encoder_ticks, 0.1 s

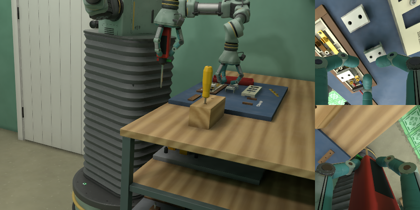R joints 112 46 -104 104 -111 112 -19, 471 -253 1017, -5 -4 -100, -78 -62 6, 37, tips 0 -23 144, 25 12 146, -27 11 146. L joints 96 35 -111 105 -113 85 65, 478 168 855, -2 0 -100, 93 36 -2, 34, tips 0 25 133, 22 -12 132, -22 -13 132. Torso joints 333. Base. Camera 1322 -1196 1180, -65 71 -27, 72 69 6
3326,2570,866,3236,789,3325,1832,37,0,-23,144,25,12,146,-27,11,146,3145,2449,782,3246,758,3016,2787,34,0,25,133,22,-12,132,-22,-13,132,333,0,0,2048

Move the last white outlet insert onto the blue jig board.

3327,2570,866,3236,790,3326,1832,22,0,2,131,-11,-5,122,12,-7,121,3145,2444,789,3341,720,3021,2880,34,0,25,133,22,-13,132,-22,-13,132,333,0,0,2048
